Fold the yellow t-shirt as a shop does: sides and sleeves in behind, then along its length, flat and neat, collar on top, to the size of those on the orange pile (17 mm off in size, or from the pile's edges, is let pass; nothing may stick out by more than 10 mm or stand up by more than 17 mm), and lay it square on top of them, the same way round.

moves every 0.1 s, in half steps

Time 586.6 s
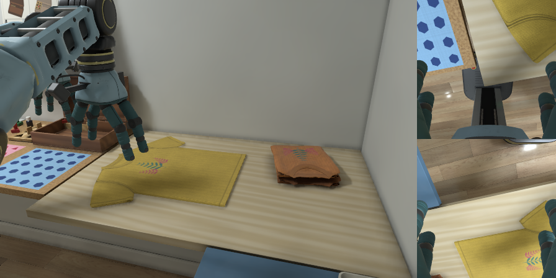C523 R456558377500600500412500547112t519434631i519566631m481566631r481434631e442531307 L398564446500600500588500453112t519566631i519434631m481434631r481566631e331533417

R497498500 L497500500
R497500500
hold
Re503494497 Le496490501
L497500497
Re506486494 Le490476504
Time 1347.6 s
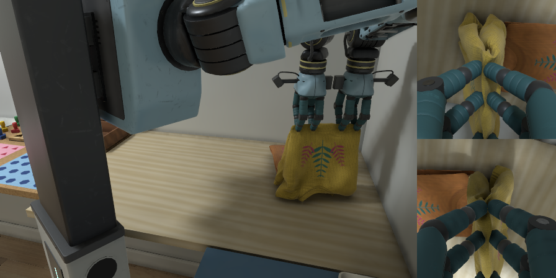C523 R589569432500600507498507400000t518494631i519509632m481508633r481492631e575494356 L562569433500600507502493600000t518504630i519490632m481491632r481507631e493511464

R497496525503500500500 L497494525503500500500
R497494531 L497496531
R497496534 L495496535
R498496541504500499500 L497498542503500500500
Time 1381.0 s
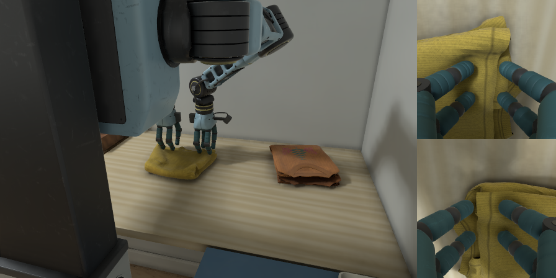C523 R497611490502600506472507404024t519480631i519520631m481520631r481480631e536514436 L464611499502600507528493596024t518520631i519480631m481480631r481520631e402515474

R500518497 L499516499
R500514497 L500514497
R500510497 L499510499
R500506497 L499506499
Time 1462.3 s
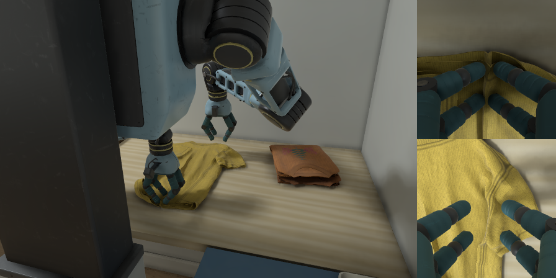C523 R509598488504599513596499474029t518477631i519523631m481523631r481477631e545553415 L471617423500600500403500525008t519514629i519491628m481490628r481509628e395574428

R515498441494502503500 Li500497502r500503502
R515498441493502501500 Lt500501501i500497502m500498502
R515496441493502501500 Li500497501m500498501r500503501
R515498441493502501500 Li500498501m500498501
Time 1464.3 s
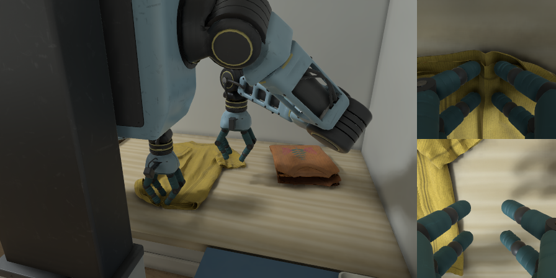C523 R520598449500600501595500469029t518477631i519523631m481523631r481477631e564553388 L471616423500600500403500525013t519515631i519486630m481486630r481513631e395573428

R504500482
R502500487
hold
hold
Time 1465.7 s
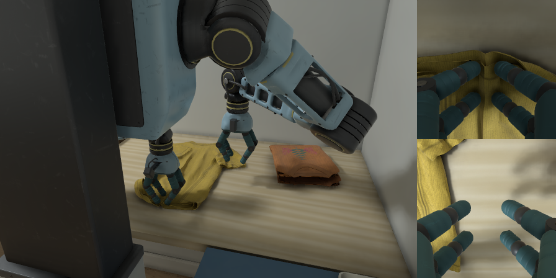C523 R520598447500600500595500468029t518477631i519523631m481523631r481477631e565553386 L471616422500600500403500525013t519515631i519486630m481486630r481513631e395573428

B474500500
B461500500
B457500500
B465500500
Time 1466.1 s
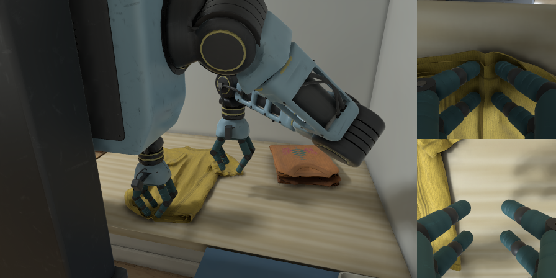C523 R516597430500600501595500468029t518477631i519523631m481523631r481477631e562553372 L466616406500600500403500525013t519515631i519486631m481486630r481513631e392574415

B481500500
Lt500499500
hold
hold
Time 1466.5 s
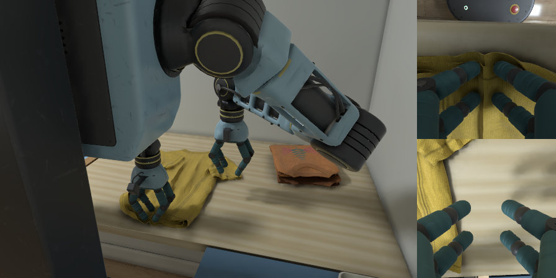C523 R515598430500600500595500468029t518477631i519523631m481523631r481477631e560553368 L466616406500600499403500525012t519514631i519486631m481486630r481513631e391573410

Lm500501500
hold
hold
hold
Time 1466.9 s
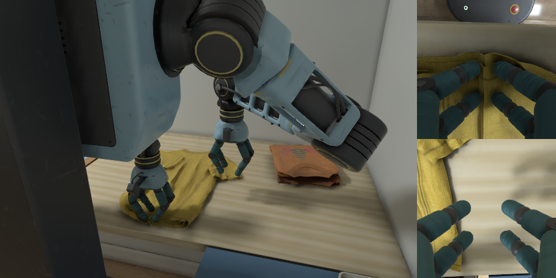C523 R515598429500600500595500468029t518477631i519523631m481523631r481477631e560553368 L466616405500600500403500525012t519514631i519486631m481487630r481513631e391573410

hold
R499500501500504500500t500491500i500510500m500510500r500490500 Lt500501500m500499500
R497498500500506500500t500479500i500522500m500521500r500479500 L499500499t500505501i500495501m500495501r500505501
R499498501500508500500t500475500i500526500m500526500r500474500 Lt500510501i500490501m500489501r500511501
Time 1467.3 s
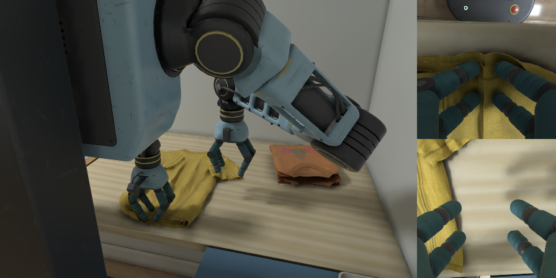C523 R515598429500600500594500467047t518468631i519531631m481531632r481469631e560553368 L466616405500600500403500525014t519515631i519486631m481486630r481514631e391573410

R497498503500510500500 L497500500t500512500i500488500m500487500r500513500
R497500503500510500500 L494502500t500510500i500489500m500488500r500512500
R497500503500512500500 Lt500508500i500491500m500491500r500510500
R497500503500512500500 Li500493500m500493500r500507500
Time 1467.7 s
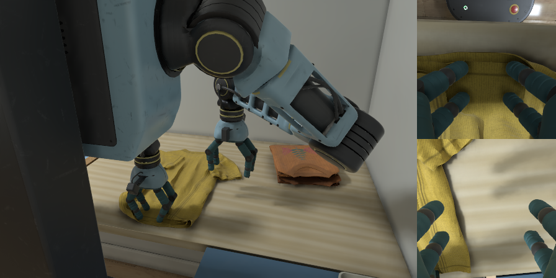C523 R515598430500600500592500460083t518450631i519550631m481550631r481450631e560554369 L465616405500600500403500525038t519527631i519474631m481473631r481527631e390573410

R496498504501512499500 L496500499t500504500i500494500r500506500
R496498504501512499500 L494500500r500504500
R497498506500514500500 Lt500497499i500505499m500505499r500495499
R497498506500516500500 Lt500489498i500517497m500516497r500483497
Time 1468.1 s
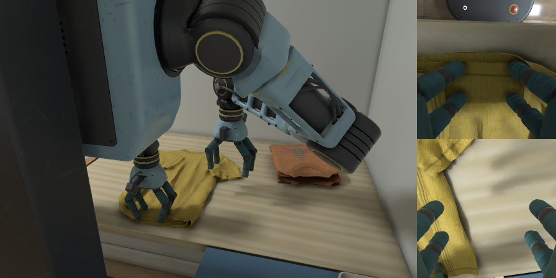C523 R515598431500600500588500453084t518450631i519550631m481550631r481450631e559554370 L465616405500600500403500525039t519527630i519473630m481472630r481528630e390573410

R496498504500516500500 L496498499t500485496i500522494m500521494r500478494
R494498506500516500500 L499488499500504500500t500497500i500508499m500508499r500492499
R494500506500518500500e497500508 L499476499500508500500t500518502i500482503m500482503r500518503
R493500507500518500500e500496511 L499468501500512500500t500531503i500465504m500465504r500535504
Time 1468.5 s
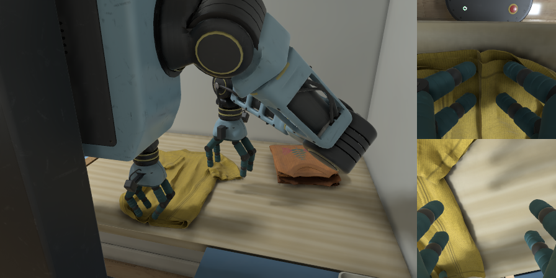C523 R514598432500600500584500446084t518450631i519550631m481550631r481450631e558555371 L465615405500600500404500526026t519524630i519482629m481481629r481518629e390573411

R493500507500520500500e501494513 L499468501500514500500t500526501i500468502m500469502r500532502
R493498507500520500500e497498511 L497472503500516500500
R491498506500522500500 L497476503500516500500
R491498506500522500500 L497480503500516500500m500496500
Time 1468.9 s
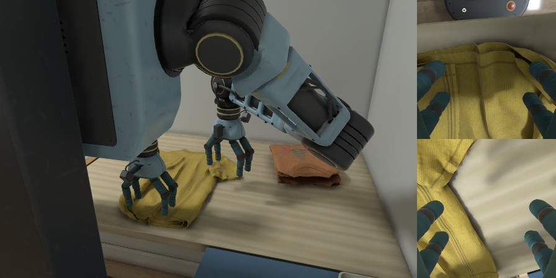C523 R513598434500600500577500436084t518450631i519550631m481550631r481450631e558555372 L465610406500600500406500535082t519549631i519452631m481452631r481549631e391572413

R491500506500524500500e497500511 L497482506500518500500
R490500507500526500500e501492516 L497484508501520499500
R489500506500526500500e500494514 L496484513501522499500
R487498504500526500500 L493484515500524500500e497482534
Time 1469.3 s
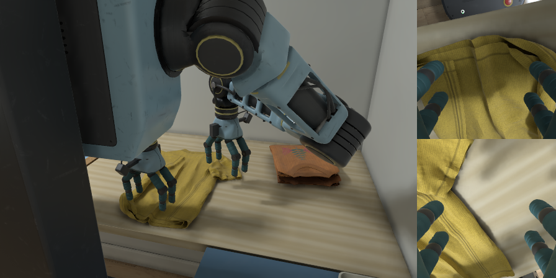C523 R512598435500600499565500424084t518450631i519550631m481550631r481450631e557554375 L464606408500600500412500547083t519550631i519451631m481450631r481550631e391571416

R487498504500526500500 L494484520500526500500e497474545
R486498503501528499500 L493484524500528500500e495472547
R484500504501528499500e494500511 L491484528500528500500e492468549
R483500503500528500500e500494514 L490484532500530500500e491464551
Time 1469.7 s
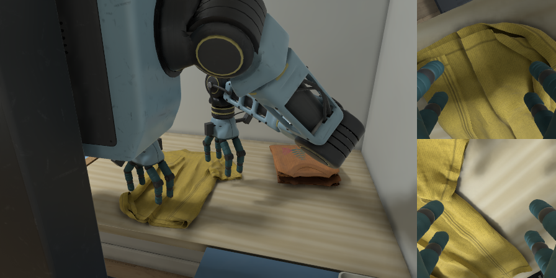C523 R510598436500600500551500414084t518450631i519550631m481550631r481450631e555555376 L463604412500600500421500561083t519550631i519451631m481450631r481550631e390567423

R483500503500528500500e497494514 L490484535500532500500e488464548
R483502503500528500500 L488486539500534500500
R480502503500528500500 L487488541500534500500
R480502503500528500500e490504513 L487490544500536500500e483464537
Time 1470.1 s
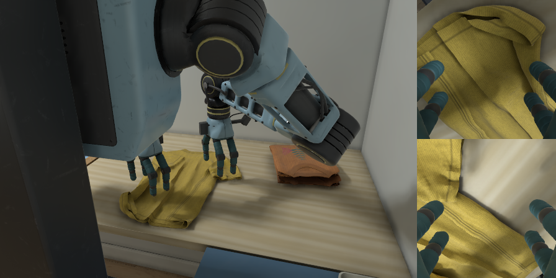C523 R507598437500600500536500407084t518450631i519550631m481550631r481450631e554555378 L462602419501600500435500576083t519550631i519451631m481450631r481550631e388561430

R477504503500528500500e494496517 L488490545500538500500e484456541
R479504504500526500500 L488492545500538500500e485456539
R479506504500526500500 L490494544500538500500
R480506503500526500500 L491498542500538500500
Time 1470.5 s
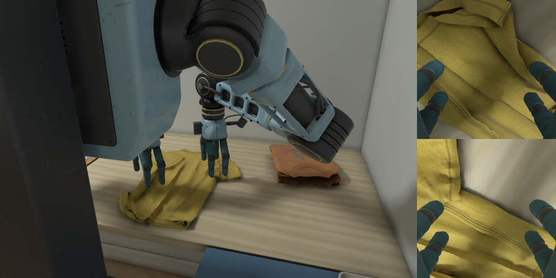C523 R503599438500600499520499402084t518450631i519550631m481550631r481450631e553555381 L460600427500600500454501589083t519550631i519451631m481450631r481550631e385554437

R479506501500526500500 L493500541500538500500
R479508501500524500500 L491502542501536501500
R479508501500522500500e489502511 L493504541501536499500
R480508503503522500500e493498513 L492506544501534499500
